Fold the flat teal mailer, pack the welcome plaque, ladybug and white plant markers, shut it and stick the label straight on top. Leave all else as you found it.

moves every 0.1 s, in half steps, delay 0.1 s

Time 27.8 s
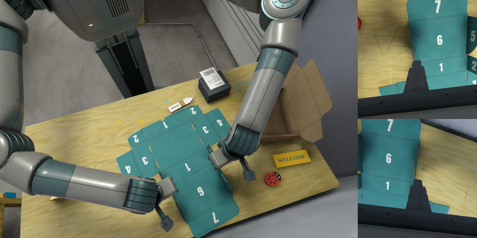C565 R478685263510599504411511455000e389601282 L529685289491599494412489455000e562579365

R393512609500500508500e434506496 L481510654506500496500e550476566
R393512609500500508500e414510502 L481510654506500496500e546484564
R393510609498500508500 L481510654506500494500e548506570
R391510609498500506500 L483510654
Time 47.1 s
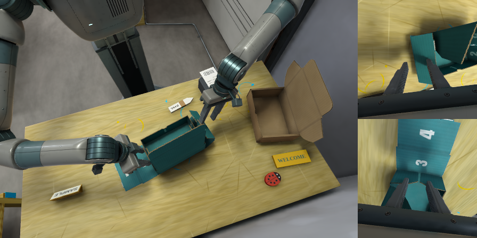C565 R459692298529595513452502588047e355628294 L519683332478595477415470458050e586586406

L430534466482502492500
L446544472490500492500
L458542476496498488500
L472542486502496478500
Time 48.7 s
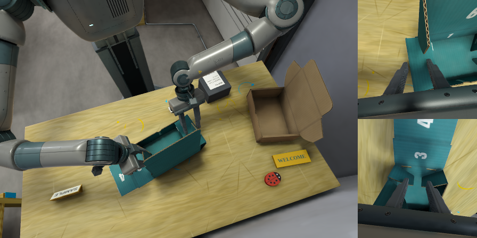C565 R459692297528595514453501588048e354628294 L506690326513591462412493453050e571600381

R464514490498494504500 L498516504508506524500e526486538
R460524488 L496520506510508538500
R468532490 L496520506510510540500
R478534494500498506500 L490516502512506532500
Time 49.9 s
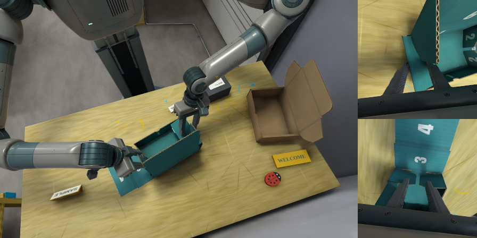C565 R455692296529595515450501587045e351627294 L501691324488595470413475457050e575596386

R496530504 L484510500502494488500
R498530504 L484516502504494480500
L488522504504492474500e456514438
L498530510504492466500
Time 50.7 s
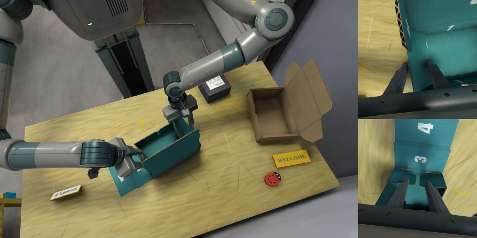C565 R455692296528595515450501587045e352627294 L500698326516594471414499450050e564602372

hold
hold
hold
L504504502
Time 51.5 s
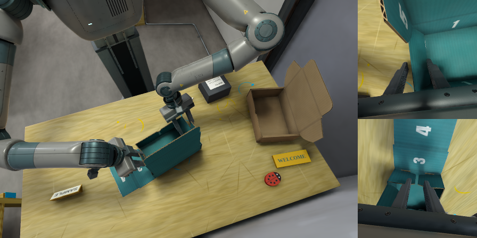C565 R454692296528595515449501586017e352627294 L501700328527591468415507448050e559606368

R492484510484456498500 L502530510
R490474514482452498500 L502526510
R490466518482450496500 L502516508
R494462516482450496500
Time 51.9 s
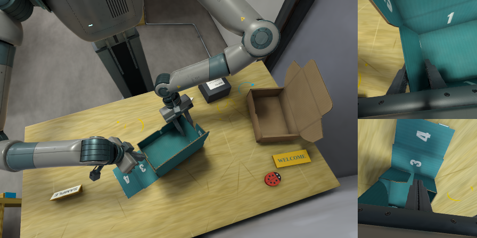C565 R453691297525596514431507572001e352625293 L502704329530589466415509448031e557610368

R498462516484450496500 L502504504
R504466518486450496500 L504506502
R512470520486450496500 L504512502
R522478526486450496500 L504514502
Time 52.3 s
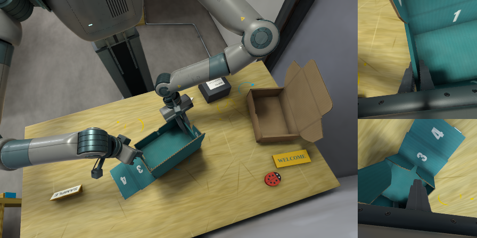C565 R453685300524596512414515550000e352621291 L501705329529589465415508449012e557610368

R534484530486452496500
R546490532486452496500
R556494534486452494500
R560498534486452494500
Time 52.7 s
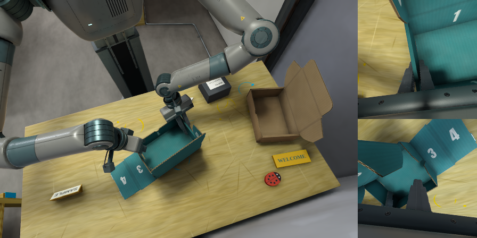C565 R458682304523597511405520524000e358619289 L502706329529589465415507449012e558611369

R560500536486452494500
R562500536486452496500
R562500534486450496500
R564498530486450496500
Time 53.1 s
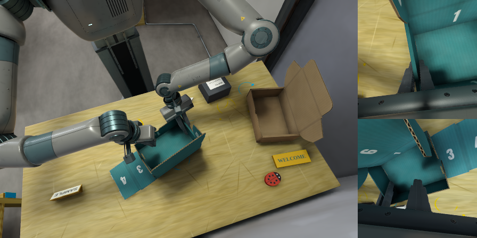C565 R468682310523597510403523497000e368620288 L502706329529589465415507449012e558611369

R564498526486450494500
R566500524486452494500
R566498520486452494500
R566500520484452496500
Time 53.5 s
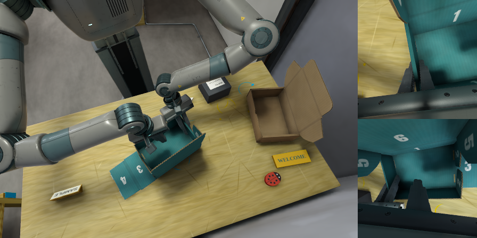C565 R478682313523597508408524469000e379619287 L502706329529589465415507449012e558611369

R566500520484452496500
R566502522484452494500
R564504524486452494500
R562506528486452494500
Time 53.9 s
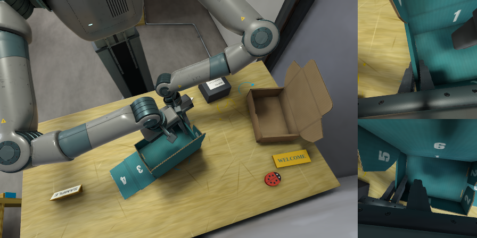C565 R489683316523597506420523444000e391617287 L502706329529589465415507449012e558611369

R562510530486452494500
R560510532486452494500
R560512534486452494500
R550518530488458496500
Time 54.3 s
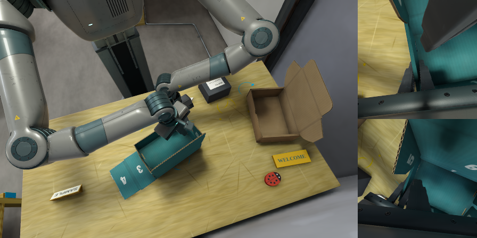C565 R499684321524597505439520423000e401616289 L502706329529589465415507449012e558611369

R532528520
R512538510
R500544504
R494546500
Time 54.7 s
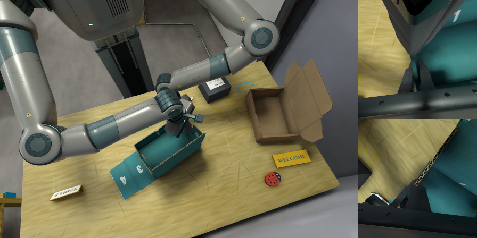C565 R504689324525597505451517414000e408617291 L502706329529589465414507449012e557611369

R492554500
R492560500
R492562500
R492560500
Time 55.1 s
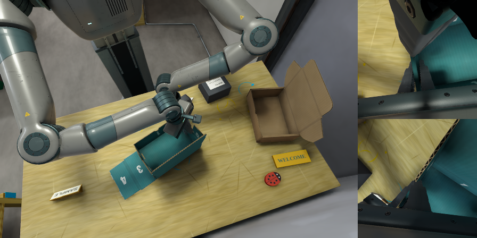C565 R504689324527596505452518414000e407618291 L502706329529589465415507449013e558611369

R492560500498500506500
hold
hold
hold
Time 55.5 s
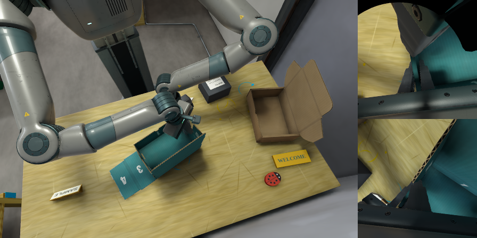C565 R504690324528596506452519414000e406618291 L502706329529589464415507449012e558611369

hold
hold
hold
R478512492498508508540 L502498504504500496538
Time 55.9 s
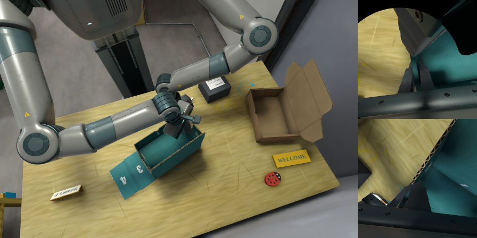C565 R504690324528596506452519414000e406619291 L502706329529589464415507449012e558611369

R462472480498514508540 L502490504
R432448466498520506540 L492490496
R408430455498520502511 L486496492500502500500
R378436437496522500500
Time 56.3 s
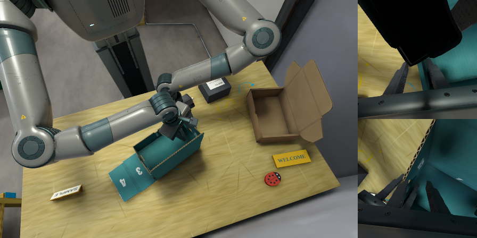C565 R498687320525597503446516418050e403617289 L503705329530589466415509449050e558610368

R364462435498522500500
R360484439498520502500
R356496445500520502500
R354504453500520502500
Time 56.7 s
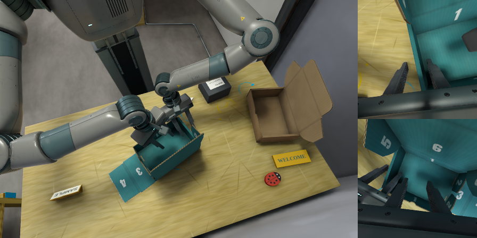C565 R477680310525597498437515424050e383611284 L502704329530589465414509449050e557610368

R352506455498520502500
R354508449500518506500 L494500496502500504500
R360512439502518510500 L490500492506498510500
R366514427504516516500 L486500486508498514500
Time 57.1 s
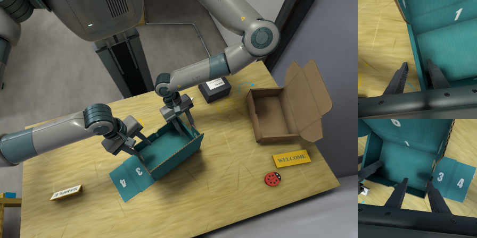C565 R454681302524597496429514431050e359609285 L501704329529589466414509449050e557610368

R372516417504516518500 L486502484510498516500e508482500
R377518411504516518500 L486508486508500516500
R381522409504516518500 L488516490506500514500
R385534409504516520500 L490530498
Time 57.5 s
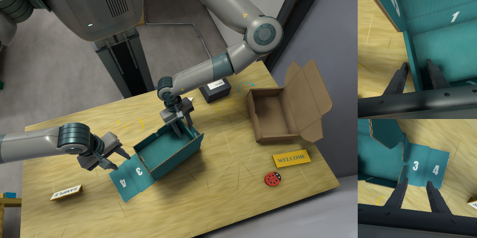C565 R434684289515599496422510438050e342605288 L499705326522593471414504449050e558608368

R391550411504516520500 L492540504
R400574417506516520500 L496538508
R416588426504516518500
R442574446504512514500
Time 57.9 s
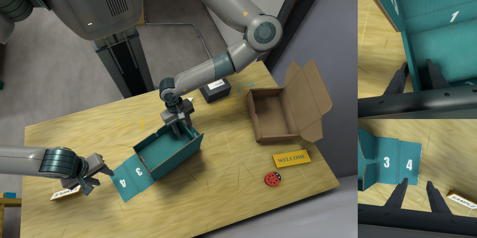C565 R417692276505600499416503445050e333603291 L499706326519593470414501449049e559609370

hold
L498536508
hold
hold
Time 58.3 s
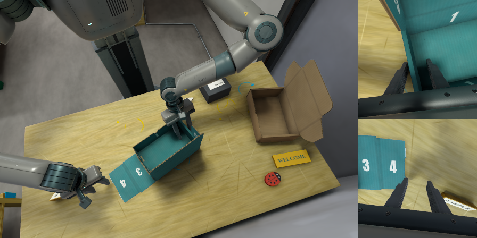C565 R411699271500600500414500449050e334606292 L499706326518593469414499449049e560609371

hold
hold
R502500498
R504500496
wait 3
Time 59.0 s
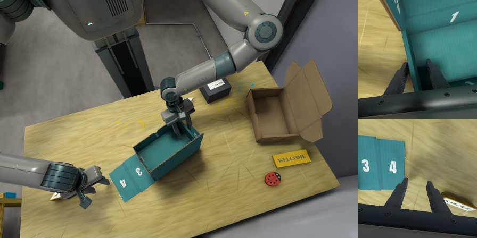C565 R412700270500600500414500449050e334606291 L498706326518593469414499448049e560609371

hold
R510520486500494500500
R518542472500490500500
R522550466500488500500
R520544470500488500500
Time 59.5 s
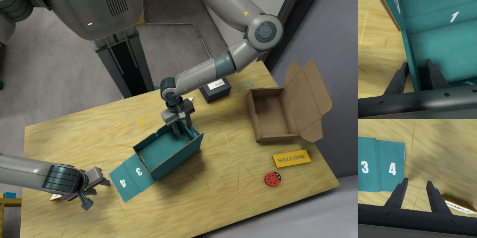C565 R413702269500600500415500447050e336607291 L498706326518593469414499448049e560609371

R516534476
R512526484498492500500
R516518494
R520508504
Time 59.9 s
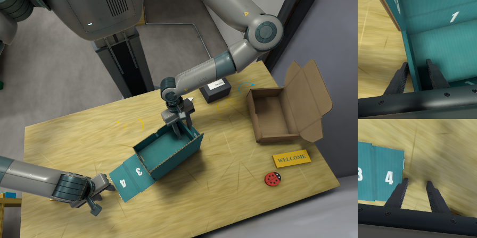C565 R416708264500600500418500443050e341610290 L498706326518593469414499448049e560609371

R520496506
R520482506
R514464506
R520448510
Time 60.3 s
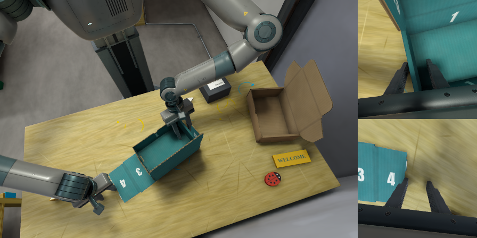C565 R417708265499600499419499441049e342610290 L498706326518593469414499448049e560609371

R528440518504500494500
R536444526508502488500
R546458532516502478500
R552476536522502470500
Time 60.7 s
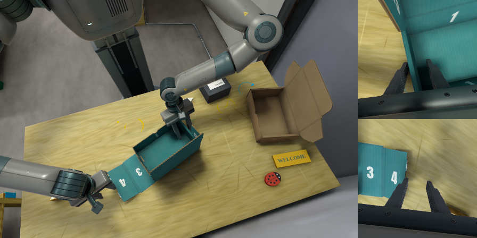C565 R419700266500600500419500441048e341607289 L498706326518593469414499448049e560609371

R554494538526500462500
R554506538528500460500e480520514
R542492528520500470500
R534468524
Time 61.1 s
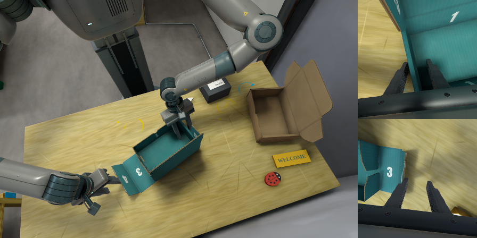C565 R427697272517598513421521442050e338608290 L498706326518593469414499448049e560609371

R536450526
R544442532
R554444542496502496500
R564450550492500492500
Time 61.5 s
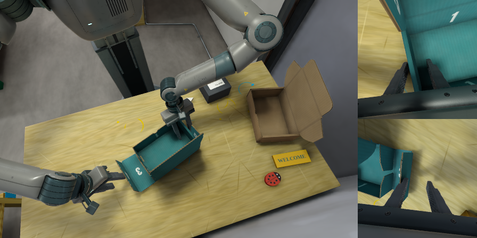C565 R432691275524595517423530444050e338607290 L498706326518593469414499448049e560609371

R572462558488500490500
R576474564486500488500
R576494566486500488500
R574510564486500488500
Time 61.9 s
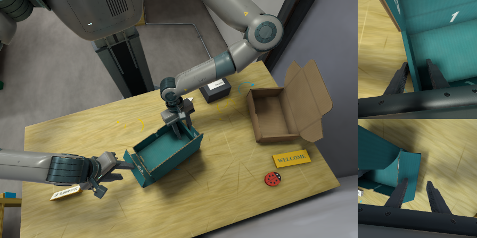C565 R443684284529595511424530443050e341606289 L498706326518593469414499448049e560609371

R564526554486498488500
R554536546486498490500
R540542534488498496500
R528542524488500504500
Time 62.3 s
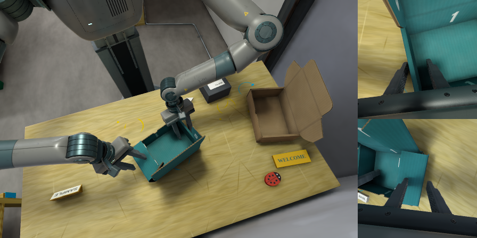C565 R454686292535594504426530440050e346611289 L498706326518593469414499449049e560609371

R518542516482504512500
R508542512472508520500 L498536508508500496500
R500542506462510522500
R490544502458512520500 L498530508
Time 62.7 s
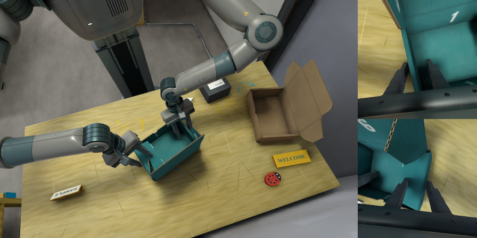C565 R457692295531595494424522439050e353616289 L498706326518593469414499449049e560609371

R480542494456512516500e548536508 L498500508e490492484
R472538488458512510500 L498464506e496470482
R476526490466508506500 L496426506e502446480
R482516496478506502500 L496392502e508428482
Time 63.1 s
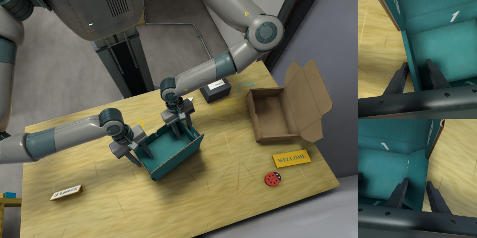C565 R455699295521593472419501442050e361622290 L498706326518594471414500449050e560608370

R490508504486504500500 L496378504e512420486
R492508506492502500500 L498386502e512424490
L500418502e508446494
R498504500496500500500 Le504468496
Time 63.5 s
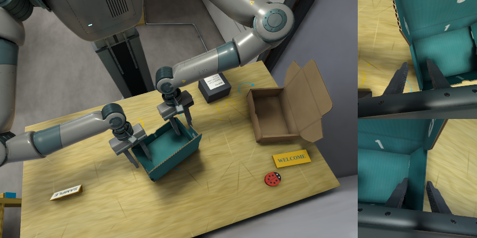C565 R453701295520590461417494444050e362625291 L498689326519594472414502449050e561597367

hold
hold
hold
hold
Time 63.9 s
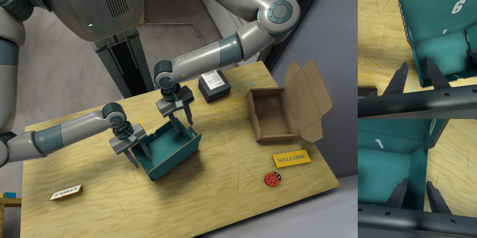C565 R453701295520589460417494444050e362626291 L498683326519594472414502449050e562593367

hold
hold
L502500504
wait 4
R490506502498496500460 L492498506502514506460
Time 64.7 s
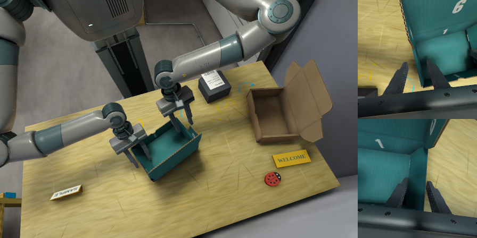C565 R453701295520589460417493444050e362626291 L498683327519594472414502449050e562593367

R482512502496494500500 L482496508506526512460
R480520502 L454494488506532516467
R486526504 L426496462506530516500e476490472
R490526504 L402500433506528514500e448498444
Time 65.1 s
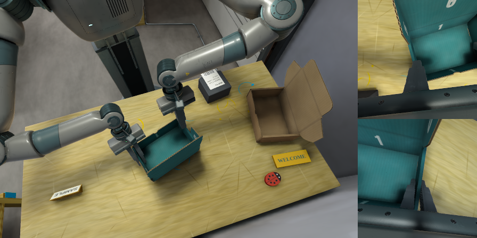C565 R452702294522589459419494442012e359626292 L496683327512595473409499458000e564592369

L392502417506526514500e430496430
L393502403506524512500
L397502395504522512500
R492522502 L401502393504522512500
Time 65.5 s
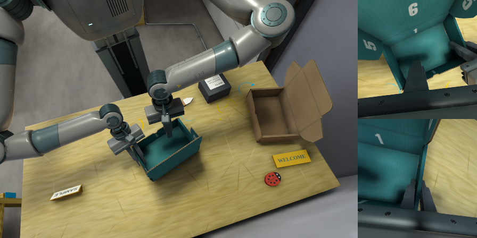C565 R451703295523588459419494442012e358626292 L480683316501597475404494471000e555591360

R492526502 L401508393504522512500
R492526502 L399514399504522512500e412520443
L399524409504522512500e412526449
L424532436
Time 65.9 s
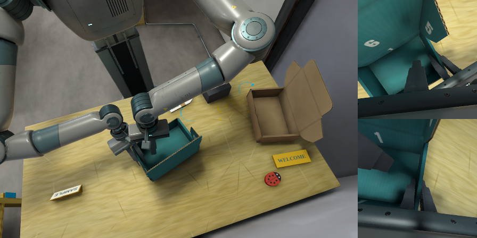C565 R451705295523588459419494442012e358627293 L464684299492597479402489482000e541593350

L456538466500510506500
L486544490
L500546504
L504556508
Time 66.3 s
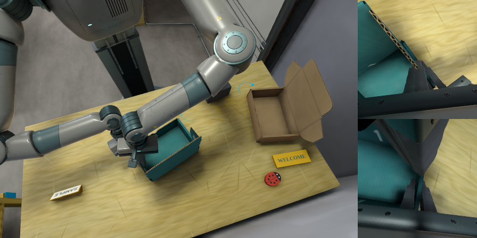C565 R451706295523589460419494442012e358627293 L454689291487597481402485489000e532597345

L506568508
L506570510
hold
hold
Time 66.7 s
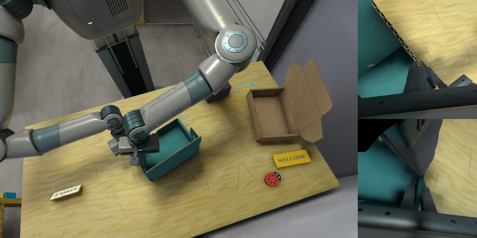C565 R451706295522588459419494442012e358627293 L455690291485597478402483490000e533599346

L504566508
hold
hold
R498498502500500504538 L510524512508500492500e490498494
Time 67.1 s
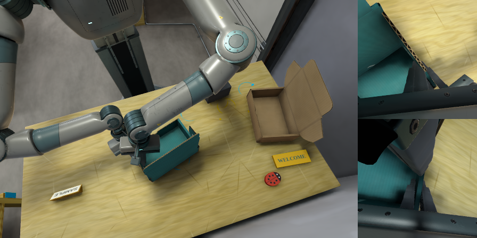C565 R451706295523588459419494442012e358627293 L455690291485596478402482490000e534599347

R498490502 L518486520510498492500e502470494
R498488502 L538454536514498490500
L556430552512498490500
L578424568510500490500
